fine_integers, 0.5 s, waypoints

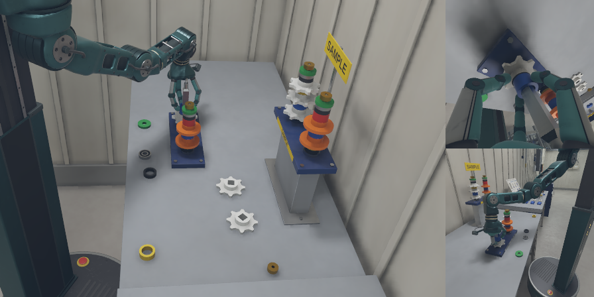R 186 532 89, 26 -29 -92, 62 -68 39, 44, tips 0 -26 152, 27 16 154, -28 16 154. Base. Camera 728 -744 995, -22 75 -62, 93 35 9
18616,53184,8897,25694,10005,2026,4373,0,-2632,15226,2730,1576,15379,-2828,1633,15395,0,0,0

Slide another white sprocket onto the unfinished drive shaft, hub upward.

19087,52886,20921,29364,11218,-84,6750,0,-4144,15228,3633,2093,15292,-3579,2093,15281,-2,0,-1
